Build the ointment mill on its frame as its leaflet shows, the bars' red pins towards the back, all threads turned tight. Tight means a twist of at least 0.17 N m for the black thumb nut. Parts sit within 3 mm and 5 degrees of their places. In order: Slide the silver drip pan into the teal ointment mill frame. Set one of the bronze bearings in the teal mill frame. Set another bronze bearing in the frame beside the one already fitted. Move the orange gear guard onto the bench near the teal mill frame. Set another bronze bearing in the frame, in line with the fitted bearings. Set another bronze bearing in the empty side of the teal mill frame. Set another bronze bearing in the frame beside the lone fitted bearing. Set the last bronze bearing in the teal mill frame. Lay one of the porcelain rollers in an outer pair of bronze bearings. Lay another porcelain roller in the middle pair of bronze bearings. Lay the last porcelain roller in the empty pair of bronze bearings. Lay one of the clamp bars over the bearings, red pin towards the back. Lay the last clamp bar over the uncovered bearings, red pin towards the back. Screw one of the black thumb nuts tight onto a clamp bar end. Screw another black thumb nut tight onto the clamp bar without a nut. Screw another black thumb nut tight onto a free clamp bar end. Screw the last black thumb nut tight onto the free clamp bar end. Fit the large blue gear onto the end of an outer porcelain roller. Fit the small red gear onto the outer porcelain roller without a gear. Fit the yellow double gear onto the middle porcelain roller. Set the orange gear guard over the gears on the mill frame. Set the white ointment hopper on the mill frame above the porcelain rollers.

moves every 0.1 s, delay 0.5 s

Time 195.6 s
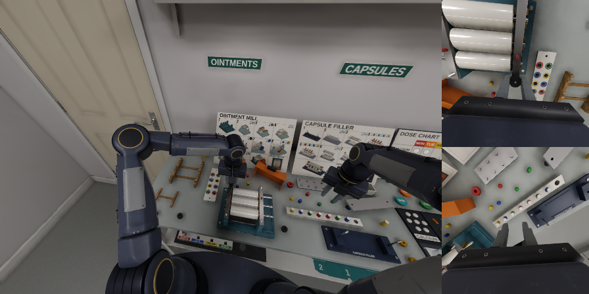C544 R605637321500600500576500435030e586540255 L514652346500600500402500519023e439575331

L499500499500534500500
L499500499500531500500e498511505
L499500499500519500500
hold
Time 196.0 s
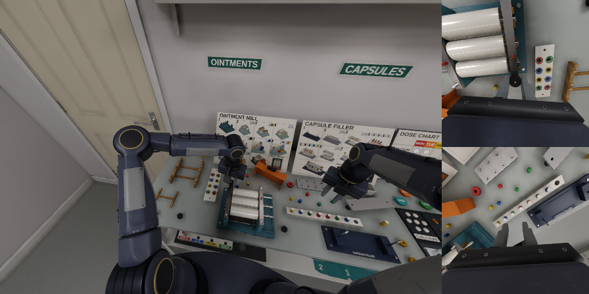C544 R605637321500600500576500435030e586540255 L514652346500600500410500543024e438578332

L499500499500502500500
hold
hold
L499500499500501500510
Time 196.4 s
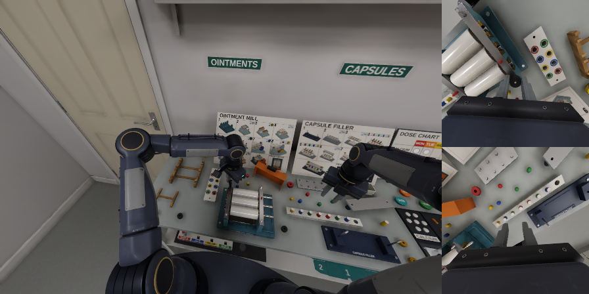C544 R605637321500600500576500435030e586540255 L514652346500600500440500580024e437582333

L499500499500501500507
hold
L500499499
hold
hold
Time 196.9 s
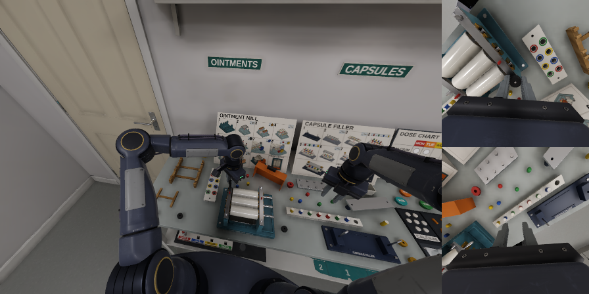C544 R605637321500600500576500435030e586540256 L514652346500600500441500580024e437582334

hold
hold
hold
R495501497500494500504 L499487500
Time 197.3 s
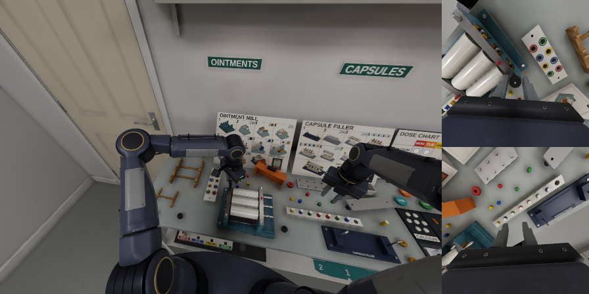C544 R605637321500600500576500435030e586540255 L514652346500600500441500581031e437582334

R489504494500486500500 L496477500501496500500
R481509491500475500500 L485479499501479500500
R474512488500464500500 L473487499500462500500
R470514487501459500500 L467492500500454500500e476482480
R468516486501457500500 L466493500500452500500e476483478
R468517485500456500500 L466493499500451500500e478481475
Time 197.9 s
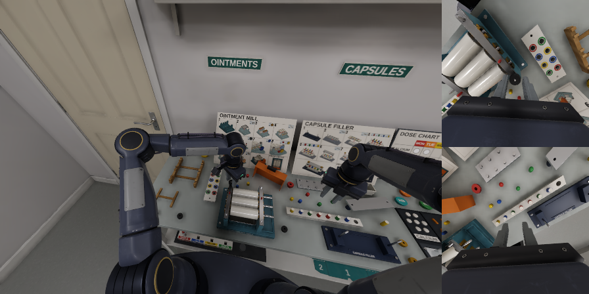C544 R604638320500600499581500441030e586540255 L513648346500600500441500580031e437581333

R469516485500456500500 L467493499500452500500
R467517485500455500500 L466494499500451500500
R468517486500457500500 L466494499500451500500
R471520487500460500500 L466494500500451500500
